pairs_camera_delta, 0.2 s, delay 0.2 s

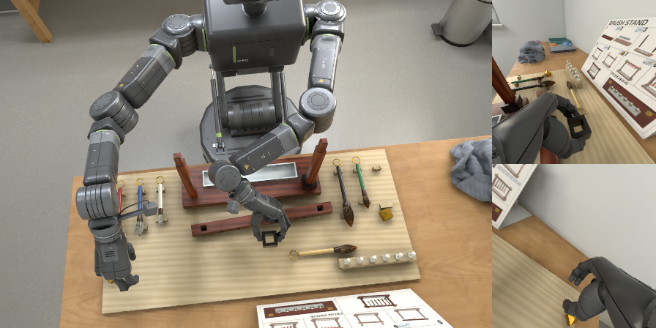R -275 249 912, 1 41 91, 10 91 -41, 34, tips 15 22 125, 24 71 125, 7 71 125, -10 40 65, -21 39 59. L 65 195 1024, 7 86 50, -100 9 0, 35, tips 15 -20 124, 24 -70 126, 6 -70 125, -10 -40 60, -21 -40 54. Base. Camera 1090, -2 -41 -91

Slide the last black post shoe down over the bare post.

R: position x=+0 y=+0 z=+0 rotation rx=-0.1 ry=-0.1 rz=+0.0 thumb thumb_x=+0 thumb_y=+0 thumb_z=+0 index index_x=+0 index_y=+0 index_z=+0 middle middle_x=+0 middle_y=-1 middle_z=+0 ring ring_x=+0 ring_y=+0 ring_z=+0 little little_x=+0 little_y=+0 little_z=-1 | L: position x=-46 y=-63 z=-76 rotation rx=+5.6 ry=+12.0 rz=+20.3 grip=-15 thumb thumb_x=+1 thumb_y=-16 thumb_z=-3 index index_x=-1 index_y=+9 index_z=-2 middle middle_x=+0 middle_y=+8 middle_z=-2 ring ring_x=+0 ring_y=-1 ring_z=-3 little little_x=+0 little_y=-1 little_z=-3 | base forward=+0 left=+0 turn_left=+0.0
